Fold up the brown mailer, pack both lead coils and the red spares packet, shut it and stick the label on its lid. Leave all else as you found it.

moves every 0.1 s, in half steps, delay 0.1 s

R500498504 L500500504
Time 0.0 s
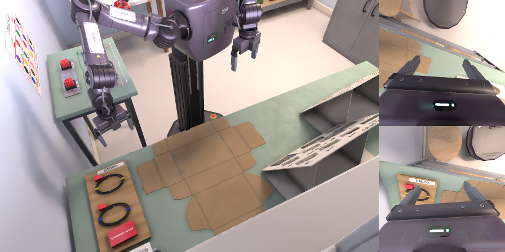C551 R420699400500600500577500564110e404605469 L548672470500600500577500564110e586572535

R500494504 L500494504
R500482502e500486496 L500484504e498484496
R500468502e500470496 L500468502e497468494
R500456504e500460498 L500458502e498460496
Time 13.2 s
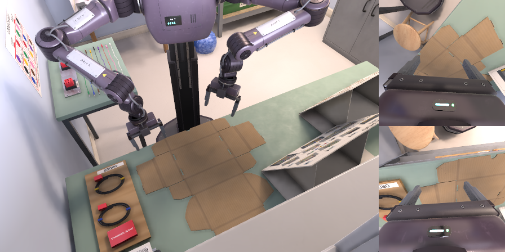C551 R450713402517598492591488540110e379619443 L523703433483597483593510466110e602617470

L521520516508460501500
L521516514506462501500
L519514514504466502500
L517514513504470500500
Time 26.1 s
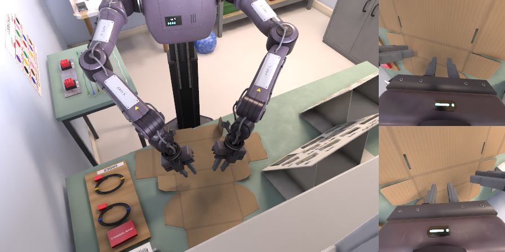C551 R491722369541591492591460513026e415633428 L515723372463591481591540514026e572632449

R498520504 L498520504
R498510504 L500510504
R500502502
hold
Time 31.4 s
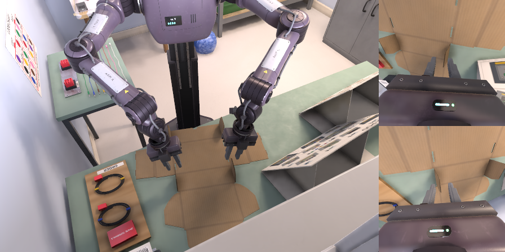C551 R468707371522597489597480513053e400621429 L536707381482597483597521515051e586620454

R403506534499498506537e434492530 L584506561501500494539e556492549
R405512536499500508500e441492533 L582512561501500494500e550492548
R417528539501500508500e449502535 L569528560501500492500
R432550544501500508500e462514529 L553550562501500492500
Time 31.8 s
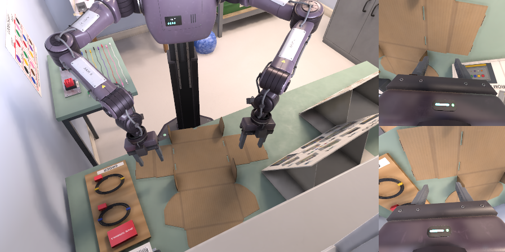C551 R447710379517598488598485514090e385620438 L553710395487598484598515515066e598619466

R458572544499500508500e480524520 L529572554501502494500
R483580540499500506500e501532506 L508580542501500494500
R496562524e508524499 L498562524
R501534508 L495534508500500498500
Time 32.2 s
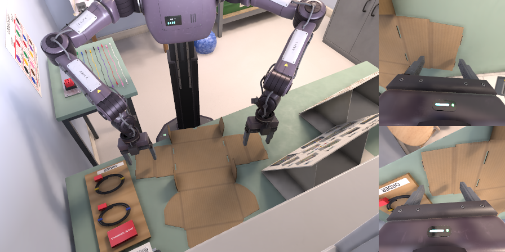C551 R441725387512598488598489514090e383625441 L557725403491598485598511515090e600624470

R508514503 L492516503
R512506505 L488506501
R516502505500500500500 L484502499
R516500505 L480502500
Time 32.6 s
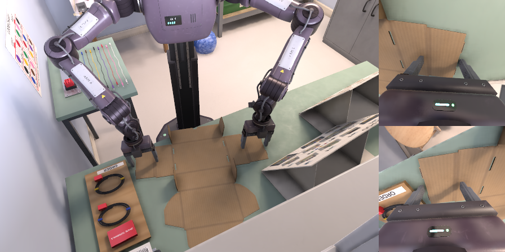C551 R443728387512599487598490514091e384626440 L556728403493599485598509515091e598625468

R512494503 L484494499
R510482503 L484482499
R516462503 L482464498
R525448506 L476448500
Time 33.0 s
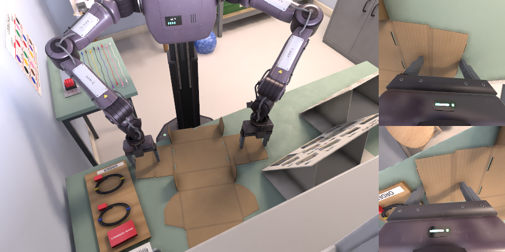C551 R443726387510599488599491514092e384625439 L554726403494599485599508515092e599624468

R535444507 L464444499
R539454507 L461452495
R516488505 L482488498
R490524501 L508524501
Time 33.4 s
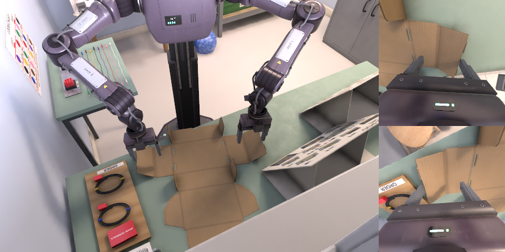C551 R448716388511599487599491514090e385623438 L550716403493599485599509514090e598622467

R472542496 L527542506e505508508
R474540496 L527540506e503508506
R480532500 L521532506
R488524503 L513524507
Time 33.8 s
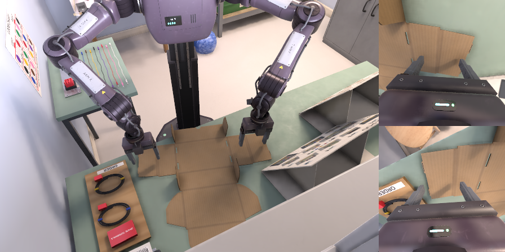C551 R443725387512599488598490514090e383626440 L555725403492599485598510514090e599624469

R494512503 L504512504
hold
hold
hold
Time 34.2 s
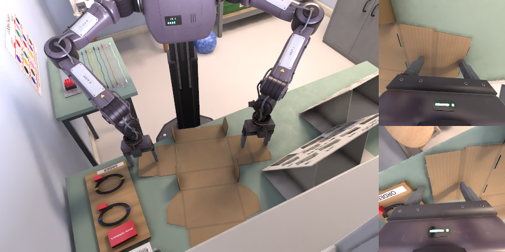C551 R442727387512598488598490514090e383627441 L556727404492599485598510515090e599625469

R503498512500504500500 L508494499500502500500
R508498519500506500500 L514488499500506500500
R509500515 L520492500
R511500507 L518500504
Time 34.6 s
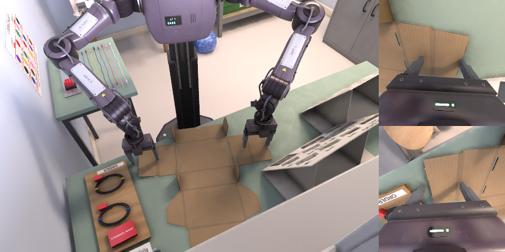C551 R443727389512599488599490512090e383627441 L558726403492599485599510512090e600624470

R508502503 L510510505
R506506501 L500514502
L496508500
hold
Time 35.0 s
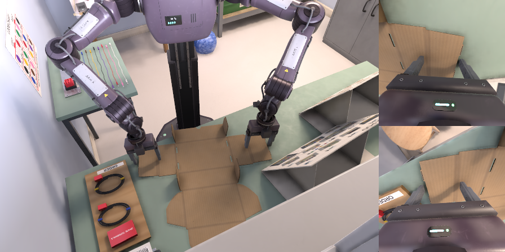C551 R445728389511599487599490512091e384628440 L560728404492599485599510512090e600625470

hold
R506502503e507498493 L492502499
R514500505500500498500e507498493 L488502497498500504500
R518498504501500492500e504502498 L484498497497500510500
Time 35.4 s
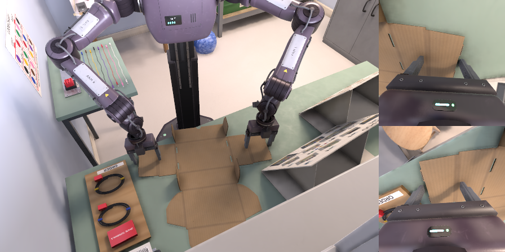C551 R446728390512598487599490512091e385627440 L559728403492599485599510513091e600625470

R514494503501500486500 L480494498497502516500
R510488503502500480500 L484486499498502520500
R508480503502500476500 L486474499496500524500
R512460503502500474500 L484456499494500529500
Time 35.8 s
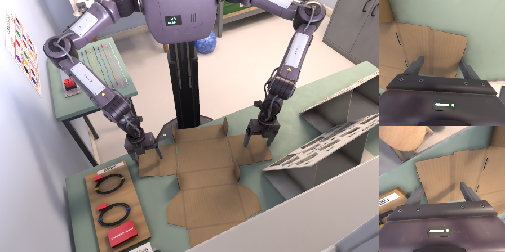C551 R447725390525596489597476510092e380627443 L558724403479596484596523512092e603624474

R519444506502498472500 L478444500496502528500
R533440507502498478500 L466440499498502522500
R537452507503500486500 L460450497497502514500
R510492501500500502500 L488490499500500498500
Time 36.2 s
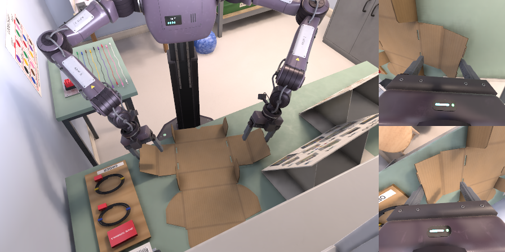C551 R452714391536593490593465510091e376624446 L553714403467593482593535511091e606622478

R482530498498500518500 L516530503503500484500e488498479
R472548498496500526500e526502476 L526548504502500476500
R474548498496500526500e532506473 L524548504502500474500
R480538500498500522500 L519542506502500478500
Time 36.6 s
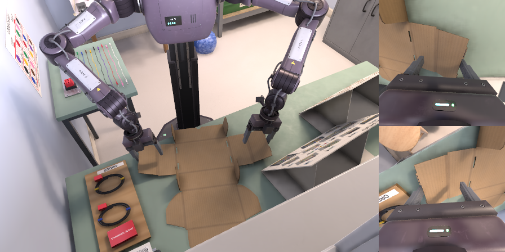C551 R447723390520597488598481511090e381625442 L558723403483597484597519512090e603623473

R486528503498500518500 L510530503502500482500
R494512503499500510500 L504516504501500488500
R498502502 L500504504500500496500
hold
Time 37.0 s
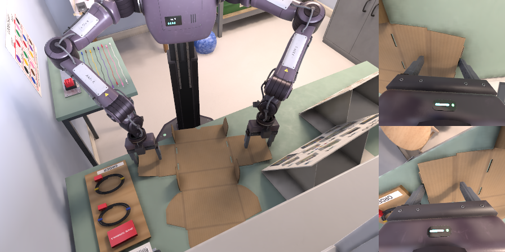C551 R445727389512599488599489511090e384627440 L559727403491599485599510512090e600624470

hold
R508498499 L490498495500500502500
R516496497500500496480 L481494490500500504480
R508478497 L489478493
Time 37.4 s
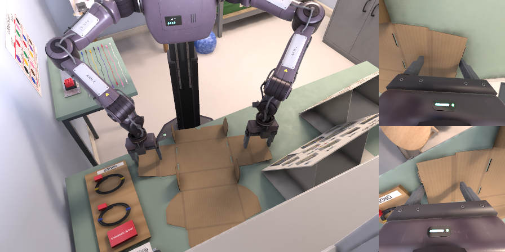C551 R447727389513598488599488511091e385627440 L558727402490598486599512512091e599625469

R502456500 L496456498
R510438503 L488438501
R523428506 L476428500
R545424508e518470480 L456424498
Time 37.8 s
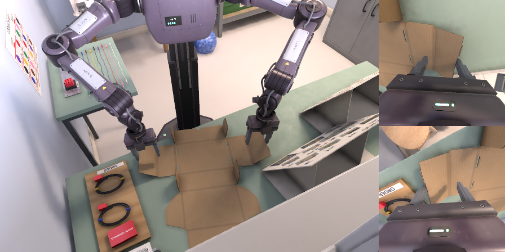C551 R449715389513598487599488511071e383623440 L555715401490598485599512512071e601620470

R557424507 L443424495
R565430506 L435430494e479474470
R573438510 L427438492e471478462
R579448511 L421450495e464482459
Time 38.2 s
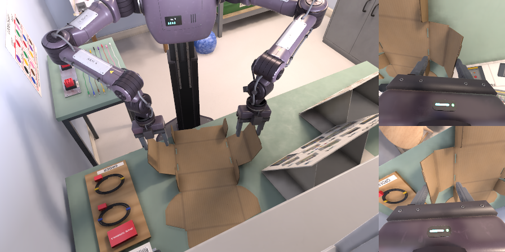C551 R462700390513598488599488511071e390617434 L542700400490598485599512512070e597615464

R577460511 L421462495
R555478509 L442476497
R525492506 L474492500
R470512499 L529512506
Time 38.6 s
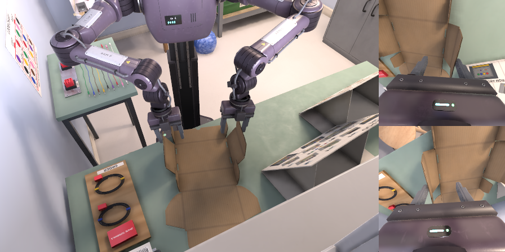C551 R474695392513598488599488511071e398615430 L531695398490598485599512511070e591613458

R423532493 L577532511
R409548494 L591548512
R415558495 L583558511
R423560495 L575560512e523516530
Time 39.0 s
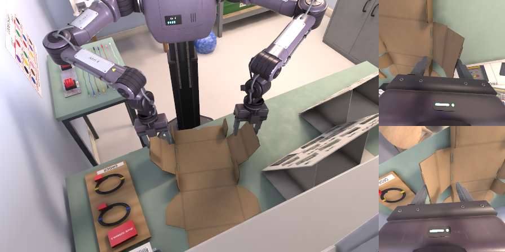C551 R454706390514598488599488511070e386619437 L550706401489598485599512512070e599617467

R435546494 L565544508e518506525
R453490496e477490516 L547490506
R474440498498498500500e483468510 L529440508498502500524
R496438500496486500500 L522440522498516500500
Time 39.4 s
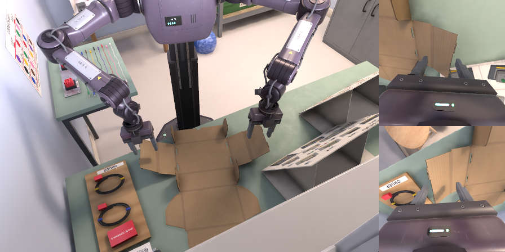C551 R446704388514598487598488512070e380617442 L559704401489598485599513511070e604615473

R518464502494472501500 L519466538498530498500
R551488504494466499500 L502484542496536498500
R577502505494466499518 L479494540496536498500
R585508509492466499500 L465500533498536498500
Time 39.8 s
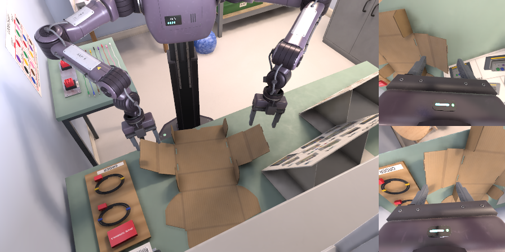C551 R458700389518597486591488539070e383616438 L558699411486598485598511482094e608613481

R585506509492466499500 L456502530498536498500
R583506511494466499500e553504467 L452504528498536498500
R581506511492466499500e554498469 L452504528496536498500
R581506511492466499500 L452504528496536500500
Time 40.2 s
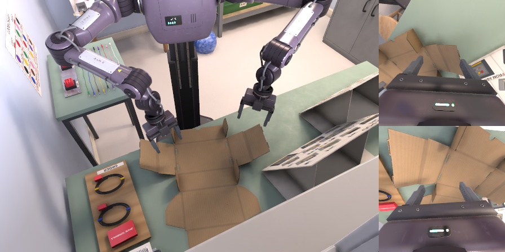C551 R477702391523596486578491562088e394617432 L548700417484598487589509455094e607614479

R583506511492466497500 L452504528498538500500
R583510511494466497500 L454504526498536498500
R581514509494466499500 L452504526496536498500e486494475
R577522509492466499500 L452506526496536498500e484496473
